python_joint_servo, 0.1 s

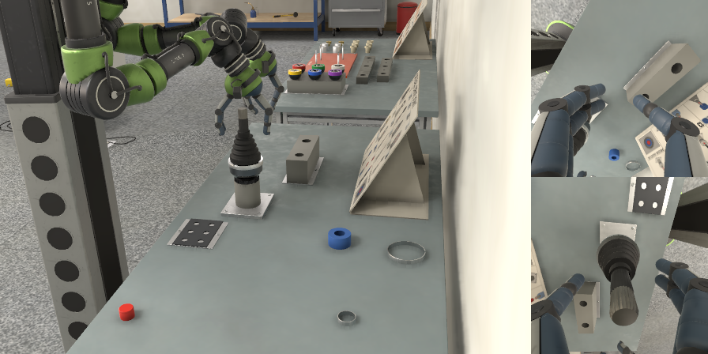R joints -58 -7 111 -30 -81 -125, 317 63 217, -5 1 -100, -100 -2 5, 93, tips 0 -56 146, 12 54 147, -12 55 147. L joints 2 -28 125 -18 -61 -152, 344 259 211, 0 0 -100, 90 45 0, 36, tips 0 27 145, 12 -26 147, -12 -26 147. Torso joints 837. Base. Camera 523 -1303 706, -11 91 -41, 99 9 -5
right.servo_j([-1.007, -0.129, 1.930, -0.528, -1.420, -2.178])
right.gripper.move(0.093)
right.move_thumb(0.000, -0.056, 0.146)
right.move_index(0.012, 0.054, 0.147)
right.move_middle(-0.012, 0.055, 0.147)
left.servo_j([0.036, -0.495, 2.188, -0.305, -1.059, -2.652])
left.gripper.move(0.036)
left.move_thumb(0.000, 0.027, 0.145)
left.move_index(0.012, -0.026, 0.147)
left.move_middle(-0.012, -0.026, 0.147)
torso.move(0.837)
base.move(0.000, 0.000, 0.000)

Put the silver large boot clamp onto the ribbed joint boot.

right.servo_j([-1.007, -0.127, 1.954, -0.527, -1.441, -2.190])
right.gripper.move(0.094)
right.move_thumb(0.000, -0.056, 0.145)
right.move_index(0.012, 0.055, 0.147)
left.gripper.move(0.035)
left.move_thumb(0.000, 0.026, 0.145)
